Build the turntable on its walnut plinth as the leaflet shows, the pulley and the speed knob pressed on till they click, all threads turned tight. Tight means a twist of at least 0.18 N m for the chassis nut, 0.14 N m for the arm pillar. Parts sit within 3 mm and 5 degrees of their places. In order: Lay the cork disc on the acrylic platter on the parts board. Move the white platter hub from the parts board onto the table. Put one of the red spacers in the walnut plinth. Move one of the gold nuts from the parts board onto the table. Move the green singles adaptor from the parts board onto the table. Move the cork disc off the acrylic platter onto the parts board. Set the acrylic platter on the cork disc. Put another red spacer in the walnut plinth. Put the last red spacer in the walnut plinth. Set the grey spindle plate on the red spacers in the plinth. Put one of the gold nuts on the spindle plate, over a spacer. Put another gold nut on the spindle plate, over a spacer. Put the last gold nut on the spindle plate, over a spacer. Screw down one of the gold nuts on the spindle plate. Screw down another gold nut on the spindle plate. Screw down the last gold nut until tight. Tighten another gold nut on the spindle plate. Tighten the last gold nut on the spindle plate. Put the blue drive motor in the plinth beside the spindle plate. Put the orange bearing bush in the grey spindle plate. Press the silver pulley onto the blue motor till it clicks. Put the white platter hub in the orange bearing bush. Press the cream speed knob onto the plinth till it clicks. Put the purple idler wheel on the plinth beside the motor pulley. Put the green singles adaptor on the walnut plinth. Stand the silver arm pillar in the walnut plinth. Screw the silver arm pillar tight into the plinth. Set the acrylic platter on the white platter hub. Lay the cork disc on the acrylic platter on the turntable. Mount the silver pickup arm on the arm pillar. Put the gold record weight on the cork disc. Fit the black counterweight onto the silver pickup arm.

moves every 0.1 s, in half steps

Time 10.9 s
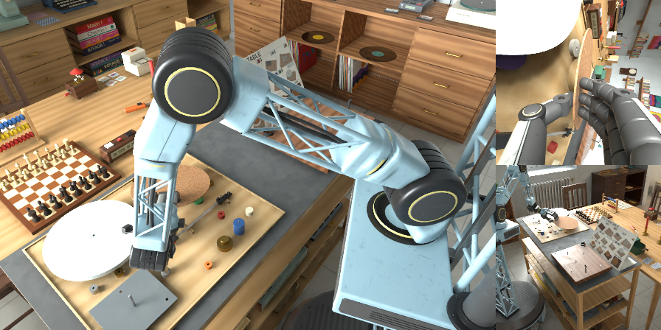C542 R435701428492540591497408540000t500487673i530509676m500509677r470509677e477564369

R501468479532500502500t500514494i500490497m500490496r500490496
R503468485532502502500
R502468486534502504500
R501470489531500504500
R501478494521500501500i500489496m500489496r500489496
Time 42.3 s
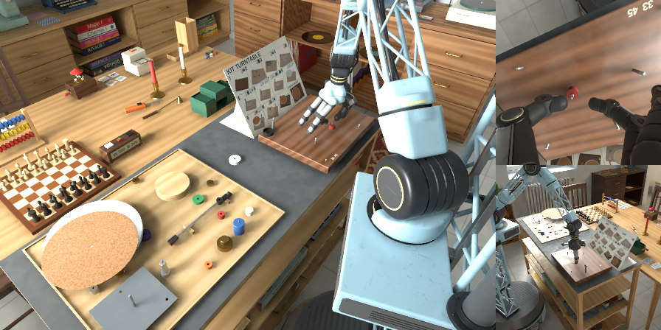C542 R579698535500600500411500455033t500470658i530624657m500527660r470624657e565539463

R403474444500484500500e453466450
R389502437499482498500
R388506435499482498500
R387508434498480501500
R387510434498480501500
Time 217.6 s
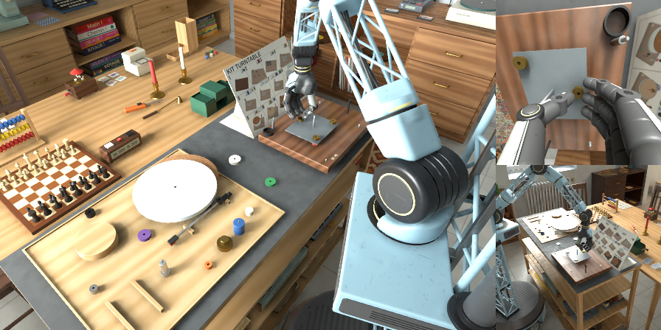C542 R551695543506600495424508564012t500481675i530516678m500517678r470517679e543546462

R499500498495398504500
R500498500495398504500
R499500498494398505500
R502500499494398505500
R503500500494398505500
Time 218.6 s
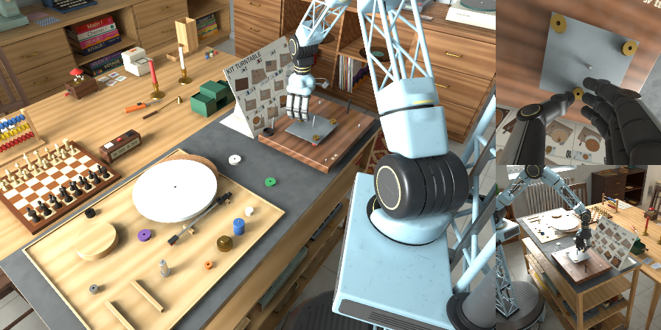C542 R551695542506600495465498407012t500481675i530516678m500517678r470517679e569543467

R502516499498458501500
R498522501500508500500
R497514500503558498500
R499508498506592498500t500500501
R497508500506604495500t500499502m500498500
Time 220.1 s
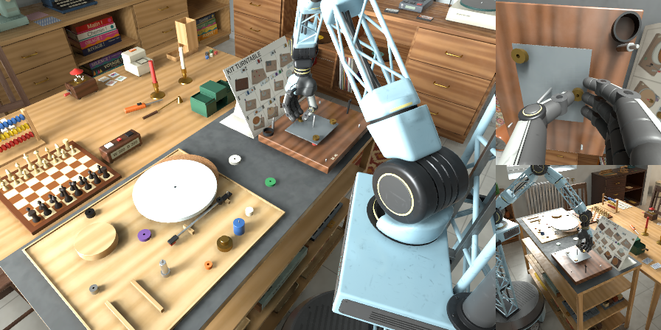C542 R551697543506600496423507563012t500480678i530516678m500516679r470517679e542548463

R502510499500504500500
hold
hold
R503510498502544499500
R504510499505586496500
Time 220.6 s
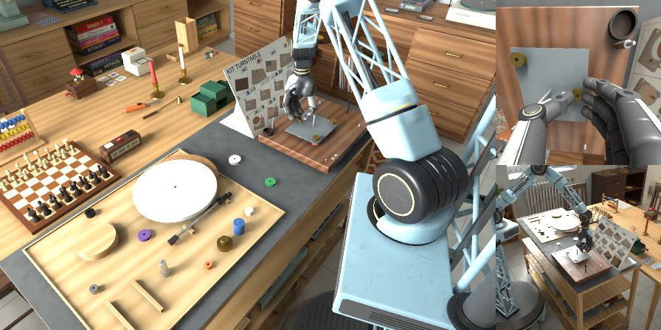C542 R551697543506600496431507572012t500480678i530516678m500516679r470517679e541548462

R502512499506604495500
R502510499506604495500
R503510498505604496500t500501498m500500499e443530492
R502512499505604496500t500502496m500502498e443532492
R502510499505602493500t500501496m500504499
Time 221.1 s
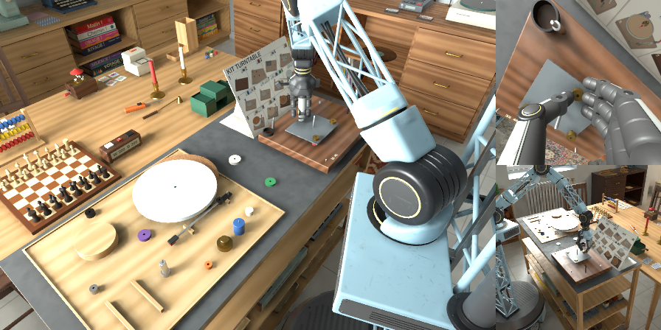C542 R551697543505600495508504600013t500481677i530516678m500517679r470517679e528554460

R502508499505600493500t500502496m500502499
R500506500506600495500t500503498m500499499
R500504500506600495500t500504500m500495499
R500504500506598495500
R501496502506572495500
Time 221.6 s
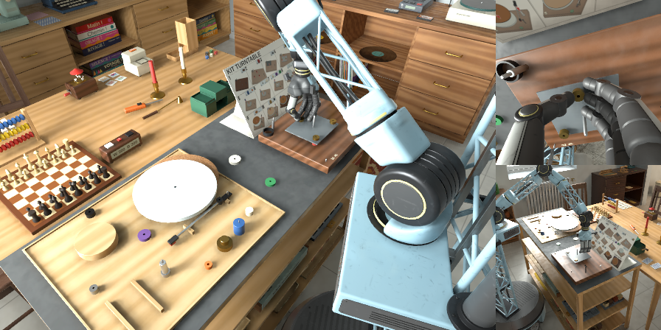C542 R551697542505600494588498548015t500482674i530516678m500520678r470517679e516561457

R501486502503534498500t500500504m500494500
R501484502500486500500t500500504m500493500e501492494
R500490500497440502500t500499504m500496500e520480500
R500496500495414504500t500499500m500501500e535472506
R501498502495406504500
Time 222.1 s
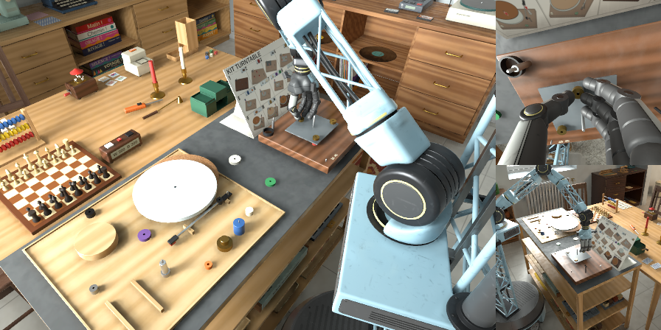C542 R551695542506600495575499566009t500481678i530516678m500514678r470517679e519558457

R498500501494402505500t500500498m500503500
R498500501494402505500
R500498500494402505500
R500498500494402505500e542478508
R499500498495402504500
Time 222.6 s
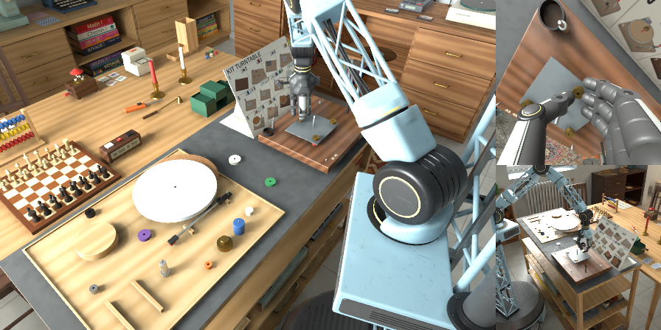C542 R551695543506600495493505600012t500482676i530516678m500516678r470517679e531551459

R497500500495402504500
R500498500494400505500
R500498500494400505500
R500500500494398505500
R500500497494398505500
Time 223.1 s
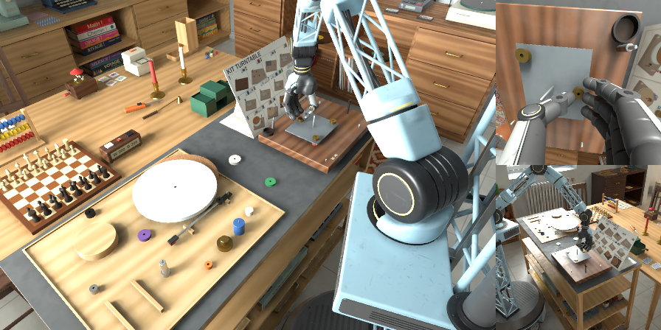C542 R551695542506600496416508554012t500482676i530516678m500516678r470517679e544546462

R502498499494398505500e546490510
R500500500494398505500
R499500498494398505500
R502500499494400505500
R502498499494398505500
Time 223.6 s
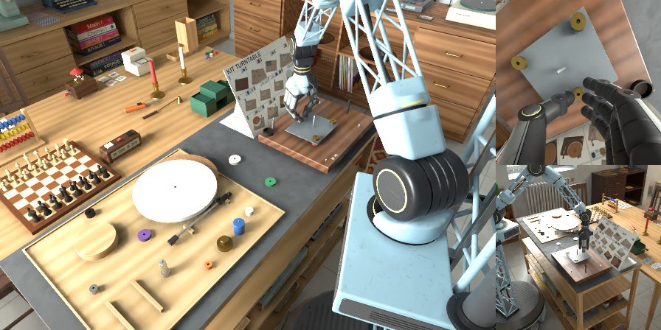C542 R551695542506600495407504463012t500481676i530516678m500517678r470517679e557544465

R500500500494398505500
R500500500494398505500
R500500500494398505500
R500502500495408504500
R502512499497446502500
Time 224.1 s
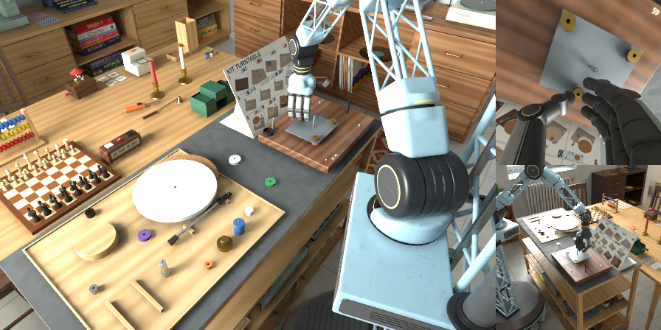C542 R551695542506600496475497403012t500481676i530516678m500517678r470517679e570544468

R502520499498492501500
R497516500503544500500e471506502
R497510500506584498500t500499500
R497510500506602495500m500499501
R500508500506606495500t500498501m500498501
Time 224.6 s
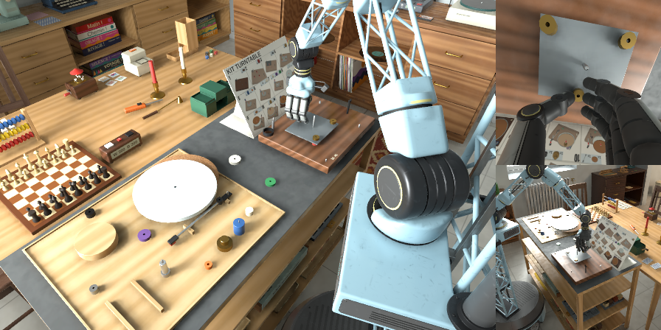C542 R551697542506600496438500422013t500482675i530516678m500518678r470517679e564544468

R500508500506606495500m500497501
R500508500506604495500m500496501
R501508502506604495500t500499501
R501508502505606496500
R503510500503606495500
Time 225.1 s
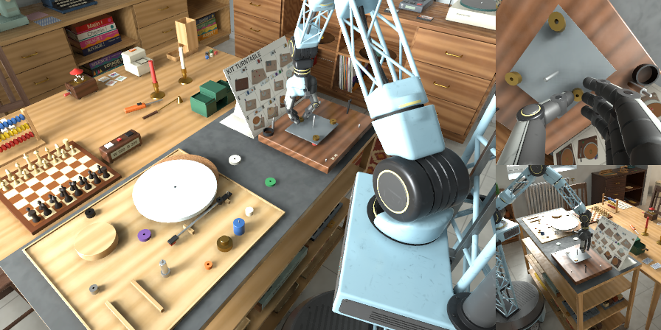C542 R551697542505600496400506505013t500480676i530516678m500516679r470517679e551545465

R503510500505606493500e439520490
R503508500505606493500e437520488
R503508498506604495500e441520490
R503510498506604495500
R503508498506606495500
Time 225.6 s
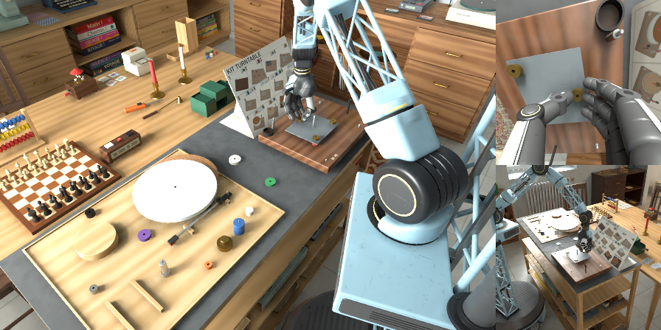C542 R551697543506600496439507579014t500480677i530516678m500517680r470517679e537549462

R503508498506604495500
R502508499503574495500
R500508497500534497500
R500508497500510500500
Rt500503499m500501498
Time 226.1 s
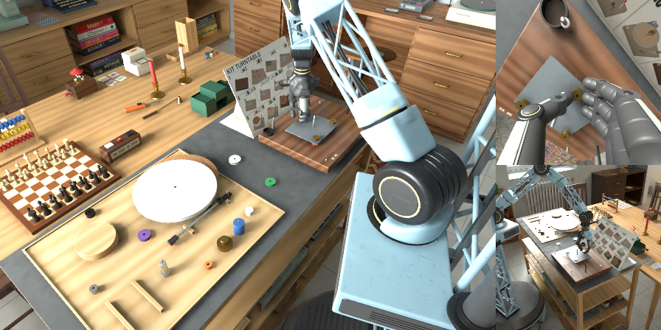C542 R551697543506600495497505600014t500480677i530516678m500517680r470517679e530553460

R500508497500502500500t500504498m500503499
R500508497502530499500t500505498m500504499
R502508499505568496500t500505498m500500498
R500506500506592495500m500496498
R500506503506600495500t500503500m500491497e449532490
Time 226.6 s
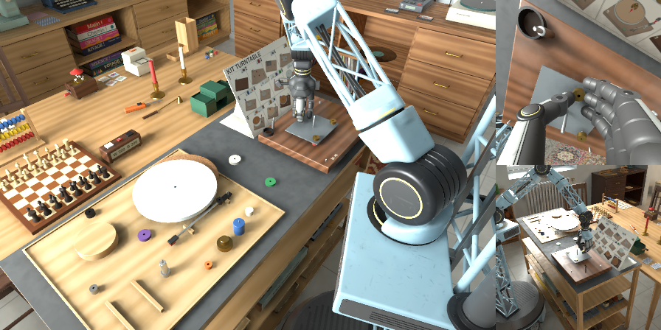C542 R551697542506600495536503593015t500483675i530516678m500521678r470517679e525555459

R501506502506602495500
R501506502506600495500
R501508502506596495500
R501498502505568496500t500499501m500497501
R501488502503530498500t500498501m500495501
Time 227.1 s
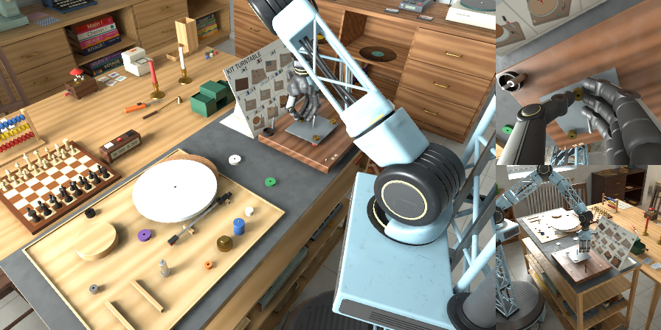C542 R551697542505600495593497538011t500482676i530516678m500516677r470517679e515562457

R501486502500482500500m500494501e501492494
R500490500497438502500t500499501m500499501
R498498501495412504500t500501500m500502500
R498500501495404504500m500504500
R500498500495402504500
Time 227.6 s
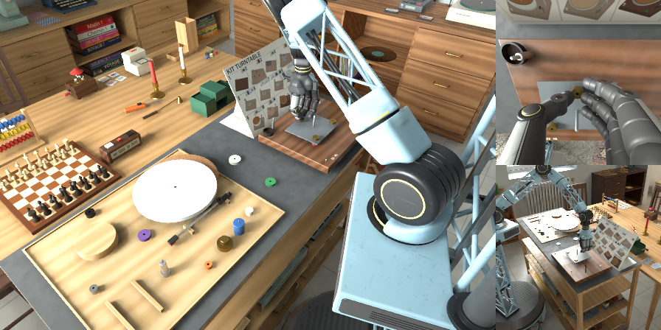C542 R551695543506600495567500574010t500480677i530516678m500514678r470517679e521557457

R500498500494402505500e542474508
R500500500494402505500
R498500501494402505500
R499498498494402505500
R500498500495402504500
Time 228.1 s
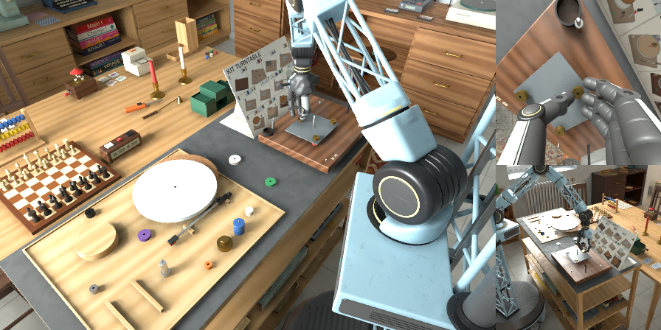C542 R551695543506600495473506596012t500481676i530516678m500516678r470517679e533550460

R499500498495400504500
R499500498494400505500
R500498500494400505500e547486511
R500500500494398505500
R499500498494398505500
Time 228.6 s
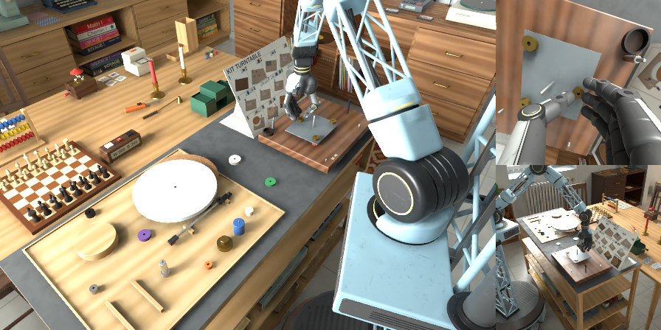C542 R551695542506600496407507535012t500481676i530516678m500516678r470517679e546546462

R502500499494398505500
R502500499494398505500
R500500500494398505500
R500498500494398505500e545496508
R500498500494398505500
